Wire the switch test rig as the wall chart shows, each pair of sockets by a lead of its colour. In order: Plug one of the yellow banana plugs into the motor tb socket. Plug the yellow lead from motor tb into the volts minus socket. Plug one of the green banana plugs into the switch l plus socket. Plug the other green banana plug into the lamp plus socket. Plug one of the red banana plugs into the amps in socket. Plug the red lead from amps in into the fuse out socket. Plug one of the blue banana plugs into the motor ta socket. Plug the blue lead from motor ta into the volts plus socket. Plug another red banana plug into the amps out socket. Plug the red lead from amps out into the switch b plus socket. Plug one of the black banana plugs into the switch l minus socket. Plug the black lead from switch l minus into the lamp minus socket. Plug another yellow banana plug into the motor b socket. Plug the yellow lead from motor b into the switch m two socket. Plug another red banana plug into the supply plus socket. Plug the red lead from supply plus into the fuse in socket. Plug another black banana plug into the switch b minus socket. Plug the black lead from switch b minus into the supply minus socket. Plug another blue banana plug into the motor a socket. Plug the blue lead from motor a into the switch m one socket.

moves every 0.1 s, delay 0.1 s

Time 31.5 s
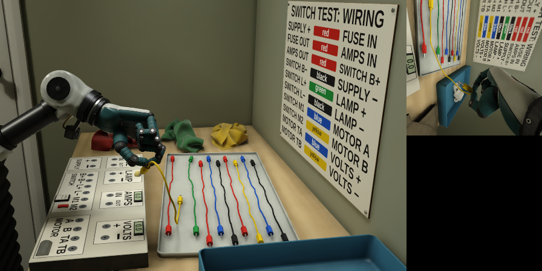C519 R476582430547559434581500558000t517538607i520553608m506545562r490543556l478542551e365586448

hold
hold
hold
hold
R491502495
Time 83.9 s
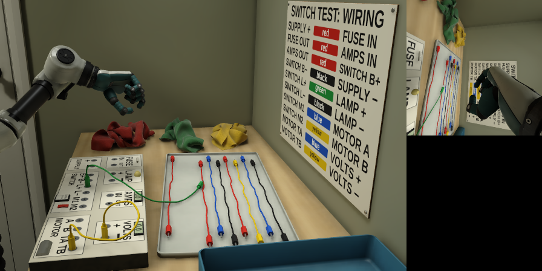C519 R457578516567568470552486584010t517529606i517565608m507543574r490540566l478539559e373584452

hold
hold
hold
hold
R503500499502503501500
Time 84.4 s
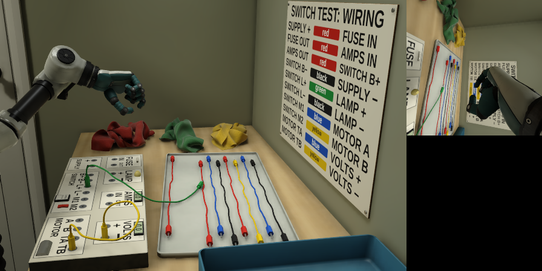C519 R457578516567568470552486584010t517529606i517565608m507543574r490540566l478539559e373584453

R507502498504506503500
R513504496507511505500
R517506495509514506500
R519506494510515507500
R519506494511515507500
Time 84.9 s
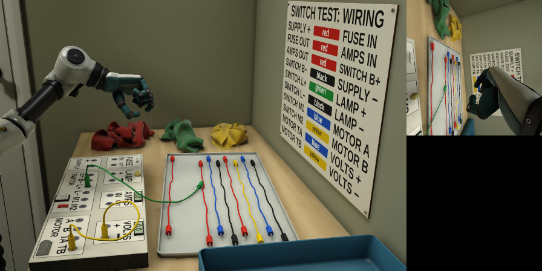C519 R462581514557576467566482573010t517529606i517565608m507543574r490540566l478539559e376584455

R519505493511515507500
R518506493511515507500
R518506493510516507500
R518506494510516507500
R519506494510515507500
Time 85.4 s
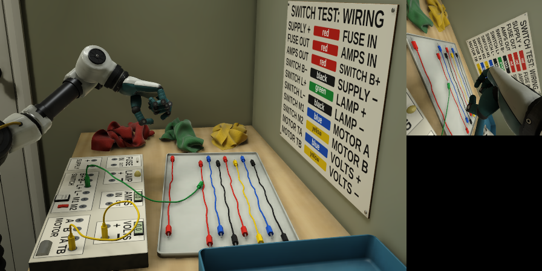C519 R471585510538588470585480549010t517529606i517565608m507543574r490540566l478539559e383582460

R519506493511515507500
R519506492511515507500
R518506492510516507500
R518506493510515507500
R518508494510515506500
